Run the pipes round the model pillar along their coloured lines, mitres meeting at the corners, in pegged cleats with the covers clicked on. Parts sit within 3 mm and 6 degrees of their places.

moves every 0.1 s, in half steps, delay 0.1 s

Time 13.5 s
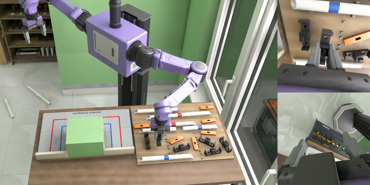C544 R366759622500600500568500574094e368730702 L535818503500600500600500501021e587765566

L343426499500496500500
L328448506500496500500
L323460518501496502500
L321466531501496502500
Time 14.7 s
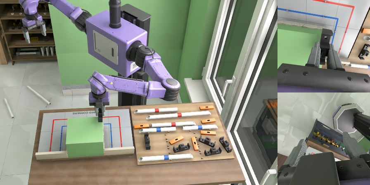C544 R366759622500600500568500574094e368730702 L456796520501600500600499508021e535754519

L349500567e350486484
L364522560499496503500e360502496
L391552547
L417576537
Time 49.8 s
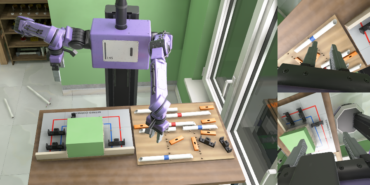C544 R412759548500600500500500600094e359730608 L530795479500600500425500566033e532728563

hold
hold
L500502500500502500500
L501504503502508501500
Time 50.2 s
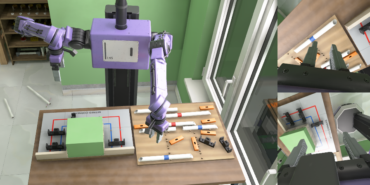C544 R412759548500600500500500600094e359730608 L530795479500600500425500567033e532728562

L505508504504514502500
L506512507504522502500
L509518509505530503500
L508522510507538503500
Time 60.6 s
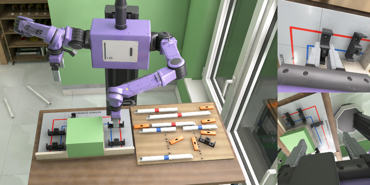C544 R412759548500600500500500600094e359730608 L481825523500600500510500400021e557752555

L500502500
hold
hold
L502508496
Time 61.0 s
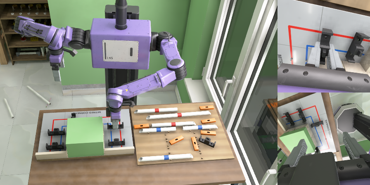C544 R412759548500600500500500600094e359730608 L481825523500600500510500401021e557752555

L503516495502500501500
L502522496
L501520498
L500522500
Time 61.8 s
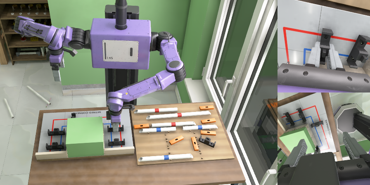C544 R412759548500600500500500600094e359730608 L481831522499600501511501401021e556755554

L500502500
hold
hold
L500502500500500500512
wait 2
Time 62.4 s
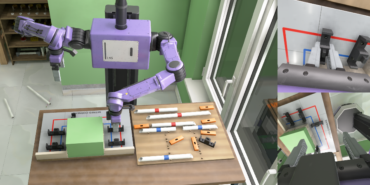C544 R412759548500600500500500600094e359730608 L481831522500600500510500401021e556755554

hold
L500486500
L503460499e505484503
L529440496500504500500e530474507
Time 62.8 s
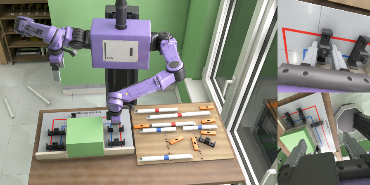C544 R412759548500600500500500600094e359730608 L481830522500600500510500401033e556754555

L569434490500510500500e563470516
L612446486500516500500e597478528
L645466481500520500500e617496537
L663484481500524500500e624508546
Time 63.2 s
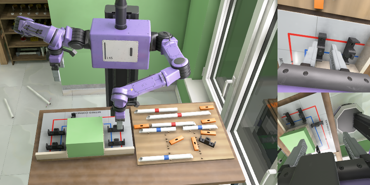C544 R412759548500600500500500600094e359730608 L492821520499600500505500400033e569750558

L671494478501524498500e625512558
L675498480501526498500e617512565
L675498480501526498500e607516569
L675498480501526498500e595520571
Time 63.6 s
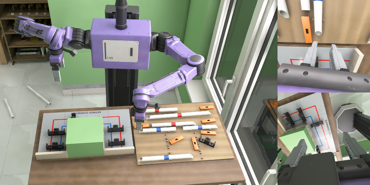C544 R412759548500600500500500600094e359730608 L516819517499600500493500400033e584752565

L675500480501524498500
L675500480501524498500
L673500479501524498500
L673498479501524498500e553518562
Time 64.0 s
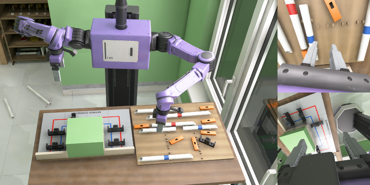C544 R412759548500600500500500600094e359730608 L547819513499600500478500402033e601755579

L673498479501524498500
L673498479500524500500
L673498479498526499500
L668498479498524499500
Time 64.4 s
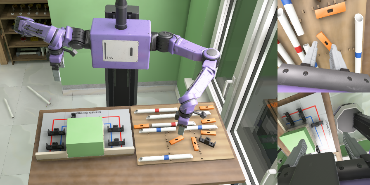C544 R412759548500600500500500600094e359730608 L574819510499600501465501406033e607757587

L664500479499524497500e513514519
L637510484499520497500
L594528488
L551534495
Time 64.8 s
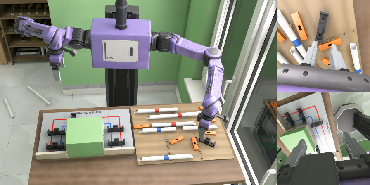C544 R412759548500600500500500600094e359730608 L599819507500600501453500412033e609759590

L521528497
L505514498500502500500
hold
hold
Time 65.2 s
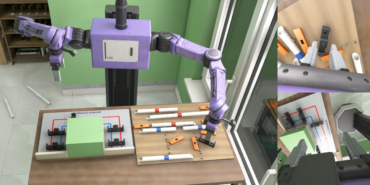C544 R412759548500600500500500600094e359730608 L603823506500600500452500412033e609760590

hold
L499520502
L498540504
L498558504498500499500
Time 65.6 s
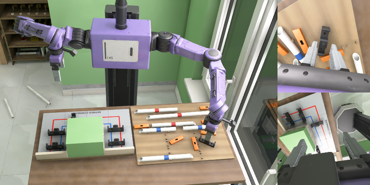C544 R412759548500600500500500600094e359730608 L603825506500600500451500413033e609760589

L498558504
L497542501
hold
hold
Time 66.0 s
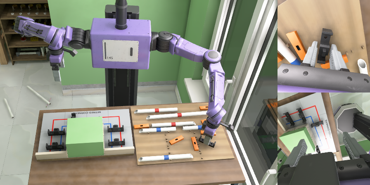C544 R412759548500600500500500600094e359730608 L603833507500600500451500413033e609763589

L500502500500500500467
hold
hold
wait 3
L497472501500498500500
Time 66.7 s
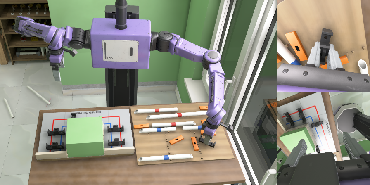C544 R412759548500600500500500600094e359730608 L603834507500600500451500413021e609763589

L488444503500494500500
L447426511500476500500
L401428523500458500500e506480507
L360446532500440500500
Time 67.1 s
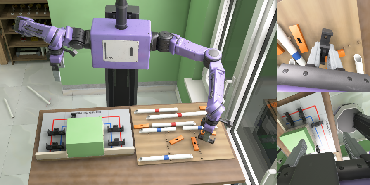C544 R412759548500600500500500600094e359730608 L599826507500600499457499410021e609760590

L336464536502430501500
L323478539502424501500
L319482539502422501500
L318484541502422501500e468474454
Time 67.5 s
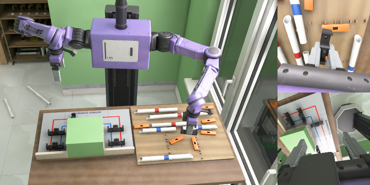C544 R412759548500600500500500600094e359730608 L570819514501600500499500400021e608756588

L318484541501422503500e456474442
L317484543501422503500e446472435
L318484541499422502500e433464430
L320484542500422500500e420458425
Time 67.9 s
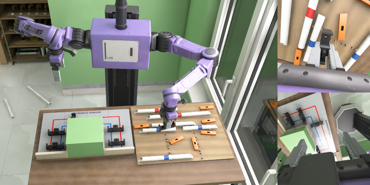C544 R412759548500600500500500600094e359730608 L541817520501600500541499409021e600751579

L320486542502420501500e406456423
L320484542502420501500e393452426
L318484541499420502500e380450431
L318484541499422502500e369452439
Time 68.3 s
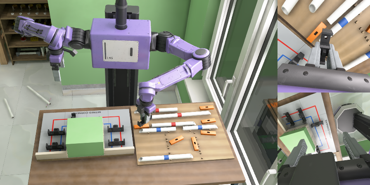C544 R412759548500600500500500600094e359730608 L513814526501600500576499435021e584744566

L318484541499422502500e358452450
L319484539499422502500e348452462
L320486540499422502500e340458474
L326496538499424502500e341468486
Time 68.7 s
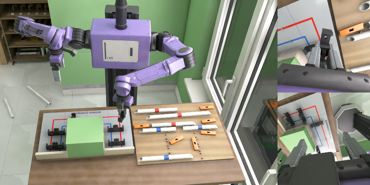C544 R412759548500600500500500600094e359730608 L484812532501600500596499472021e560736559

L337510537499430502500e348484496
L369538530499444502500e373506498
L407564521498460504500e404526497
L447576511498476504500e439536494
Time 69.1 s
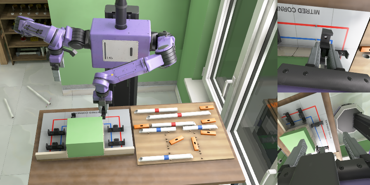C544 R412759548500600500500500600094e359730608 L462816538502600500600498506021e538735558

L473572505e464536492
L490550502
L496528500
L498510499
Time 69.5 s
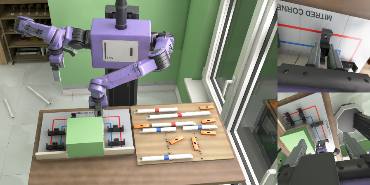C544 R412759548500600500500500600094e359730608 L458826538500600500599500511021e534740558

hold
hold
L503506499502500501500
L503514499
L503518499
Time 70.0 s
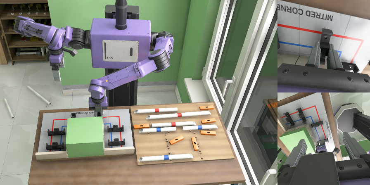C544 R412759548500600500500500600094e359730608 L459827538500600500599500511021e534740557

L502518501
L499520502
L499520502
L500516500
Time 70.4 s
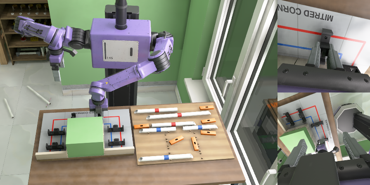C544 R412759548500600500500500600094e359730608 L459830538500600501599500511021e534742557

hold
L502504501
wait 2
L502504501500500500512
hold
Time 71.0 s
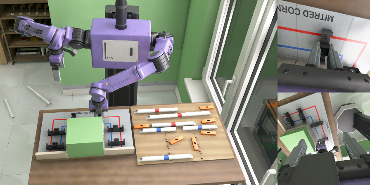C544 R412759548500600500500500600094e359730608 L459831538500600500599500511021e533742557

hold
L500500500
L500494500
L500470500e506492501
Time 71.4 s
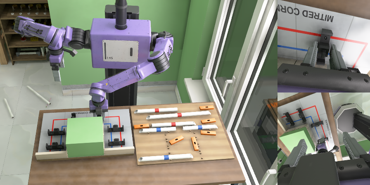C544 R412759548500600500500500600094e359730608 L459831538500600500599500511033e533742557

L504442500500502500500
L525416498500510500500
L554408498500522500500
L600434498501542498500e606468505
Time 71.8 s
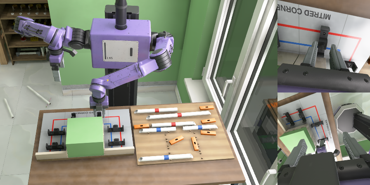C544 R412759548500600500500500600094e359730608 L462821538500600500600500506033e538737558

L640468499501558498500e643494505
L669498497503568499500e667516511
L681510496502574501500e675526526
L684514497500576500500e672532542
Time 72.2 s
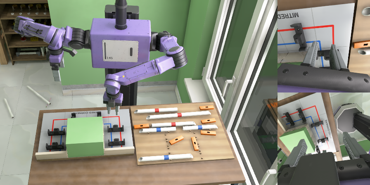C544 R412759548500600500500500600094e359730608 L485817537499600501596501473033e562737559

L685514500501576498500e669540558
L685514500501576498500e660546574
L685516500501576498500e652548590
L686516498501576498500e636554601
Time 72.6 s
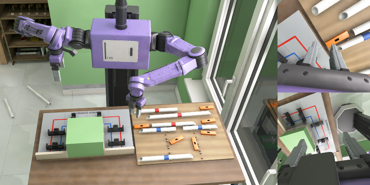C544 R412759548500600500500500600094e359730608 L514819537499600501577501436033e589744570

L685516500499576497500e622554612
L686516498499576497500e607550620
L685516500499576497500e590548623
L682516498501576498500e574548620
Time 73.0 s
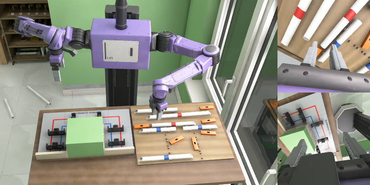C544 R412759548500600500500500600094e359730608 L543821536499600500545500411033e608752589

L670518499501570498500
L632532501501554498500
L585544502501534498500
L541538501
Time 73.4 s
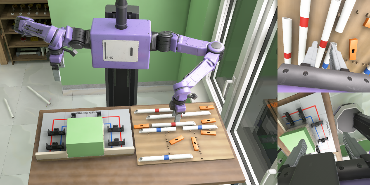C544 R412759548500600500500500600094e359730608 L566825536499600500514501401033e615757603

L518524499
hold
hold
hold
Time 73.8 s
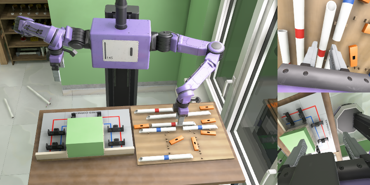C544 R412759548500600500500500600094e359730608 L568828536500600501511501401033e615758604

hold
L500516500
L498534499498502499500
L497546501
L499548502
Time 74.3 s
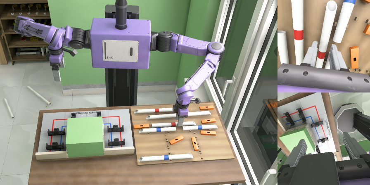C544 R412759548500600500500500600094e359730608 L568831536500600500511500401033e615758603

L500534500
hold
hold
L500500500500500500467
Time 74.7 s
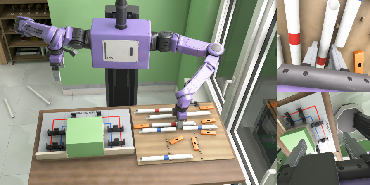C544 R412759548500600500500500600094e359730608 L568836536500600500510500401033e615759602

hold
hold
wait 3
R517508492507512499500 L497472501500498500500
R538516485516528499500 L488444501502494501500
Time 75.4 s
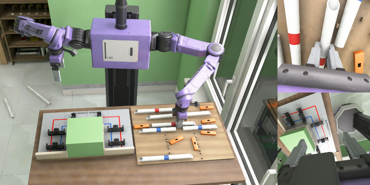C544 R412759548500600500500500600094e360730608 L568836536500600500510500401021e615759602

R566528471528548497500 L454416499510476502500
R589538460536564493500 L416406496522456506500
R606544452541574488500 L375410493531438510500
R613550447542580482460 L348418491537426515500e440448397
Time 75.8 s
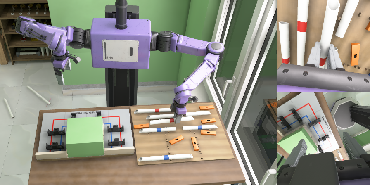C544 R423763544504599514526485595094e367725595 L560824536498600506525506403021e612754595

R618548445540582476460 L332424491537418519500e434452404
R623546444538584471460 L325428492537416524500e437462418
R625544443535584468479 L323428491533414529500e441466433
R627544440532586464500 L322428488529414533500e446476444
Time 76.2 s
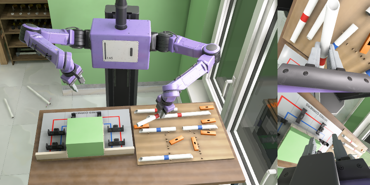C544 R441771535525592529560461570034e374730581 L534812534482596521561528426021e601747581

R625544435527586460500 L321428483525414536500e456480457
R624542432522586457500 L322428479522414539500e464484468
R621540430517584455500 L325430478516416541500e466482473
R614536434512580455500 L336432477512420541500e472480480
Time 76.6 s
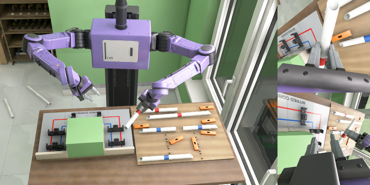C544 R461778524556580524573439531033e376740575 L506801532455587519580548465021e594743574

R595528443507568461500 L363442481507432536500e474482484
R569520455504552469500 L397454483504448530500
R542510471500532480500 L437472488502468521500
hold
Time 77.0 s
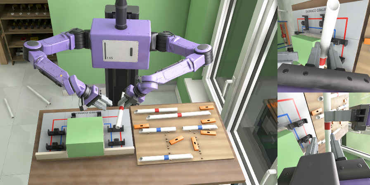C544 R476783516575566504566425502033e375747573 L485792529436577503577564497021e590740572

L488494497
hold
hold
hold
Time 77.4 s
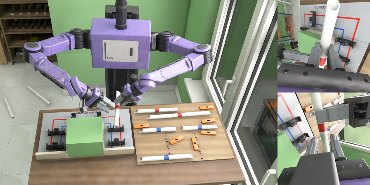C544 R477784514577564500564423500033e375747573 L483791528434575500575566500021e590740572

R511510501
R522520499
R535530501
R538532500
R538532500
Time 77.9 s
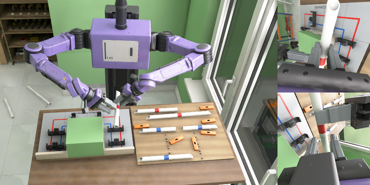C544 R481787514577564500564423500033e377748571 L483791528434575500575566500021e590740572

R531528499
R522518501
hold
hold
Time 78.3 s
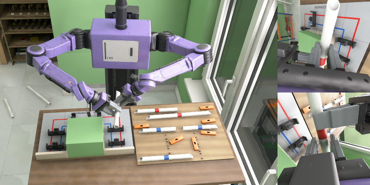C544 R486791514577564500564423500033e380749569 L483791528434575500575566500021e590740572

R502500501500500500467
R500500500
hold
hold
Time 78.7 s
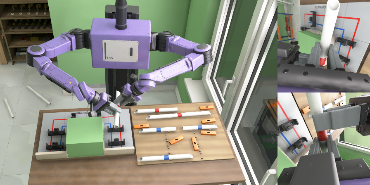C544 R486791514577564500564423500021e380749569 L483791528434575500575566500021e590740572

hold
hold
L499500502500500500512
hold
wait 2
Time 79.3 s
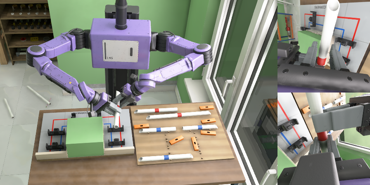C544 R486791514577564500564423500021e380749569 L483791528434575500575566500033e590740572

R489508499 L509490500
R468526498499500502500 L527474499498500499500
R427536495499500513500 L556468502499512493500
R382534489498496528500 L591480504499530484500
R344524480499494541500 L616508507497548474500e527514519
